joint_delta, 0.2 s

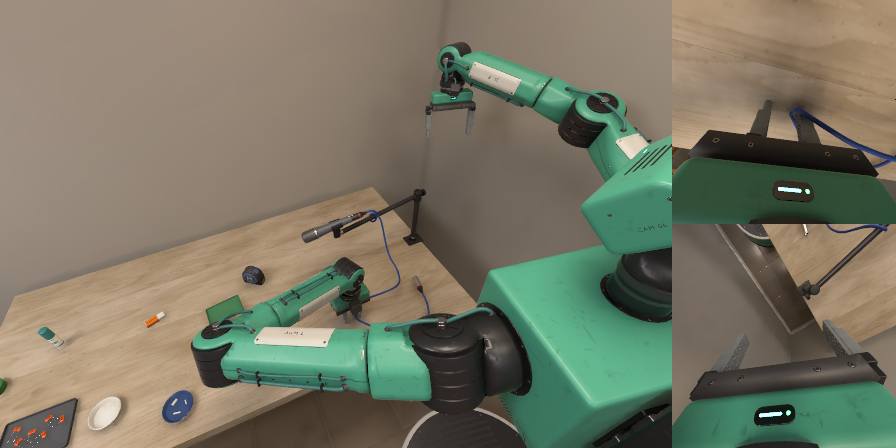R joints 112 4 -101 37 -65 108 -132, 732 -77 1269, -14 0 -99, 23 97 -3, 110. L joints 62 69 -89 122 68 -74 -109, 429 329 858, -1 -1 -100, 25 -97 1, 35. Torso joints 691. Camera -118 424 1738, 74 -10 -66, -21 -98 -8

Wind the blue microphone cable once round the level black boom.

L502501501501502498500500
